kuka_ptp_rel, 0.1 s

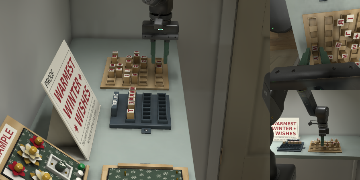R joints 24 48 92 0 40 -114, 470 -254 60, 0 0 -100, 100 0 0, 27. Torso joints 485. Base. Camera 501 1077 597, 3 -90 -44, -100 -4 1

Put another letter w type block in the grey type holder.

PTP_REL {A1 -0.03, A2 0.75, A3 0.23, A4 0.00, A5 -0.99, A6 0.03}
